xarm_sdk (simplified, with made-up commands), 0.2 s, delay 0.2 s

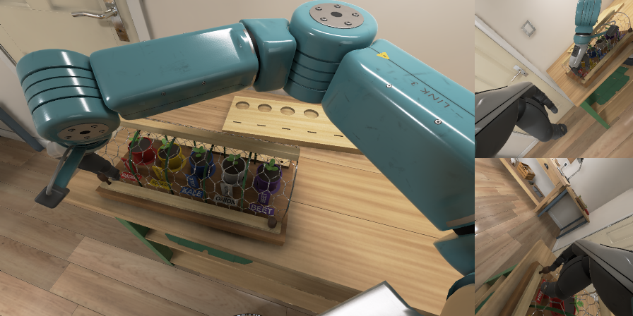R 498 133 90, 13 -11 -98, 65 76 0, 16, tips 15 25 124, 16 69 126, 7 43 74. L 448 382 238, 0 0 -100, -77 64 0, 15, tips 15 -25 124, 15 -68 125, 6 -43 74. Base. Head -20 50. Camera 202 -26 400, 60 -22 -77, -34 -94 0
right.set_servo_cartesian([498.4, 132.9, 89.9, -179.9, 10.0, 139.7])
right.set_gripper_position(138)
right.move_thumb(15.2, 25.5, 124.4)
right.move_index(15.6, 68.8, 125.8)
right.move_middle(6.7, 43.4, 74.1)
left.set_servo_cartesian([448.1, 382.0, 238.4, 179.8, 0.1, -130.0])
left.set_gripper_position(134)
left.move_thumb(15.4, -25.5, 124.5)
left.move_index(15.4, -68.1, 125.4)
left.move_middle(6.4, -43.2, 73.9)
base.move(0.0, 0.0, 0.0)
head.move(-20.1, 50.1)

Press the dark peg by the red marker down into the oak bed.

right.set_servo_cartesian([498.2, 132.0, 73.0, -180.0, 10.0, 139.6])
right.set_gripper_position(137)
right.move_thumb(15.1, 25.6, 124.4)
right.move_index(15.5, 67.2, 125.6)
right.move_middle(6.6, 43.5, 73.3)
left.set_servo_cartesian([448.3, 382.0, 238.0, 179.8, 0.1, -130.0])
left.set_gripper_position(137)
left.move_thumb(15.5, -25.6, 124.5)
left.move_index(15.8, -68.0, 125.7)
left.move_middle(6.4, -43.0, 74.1)
head.move(-20.0, 50.1)
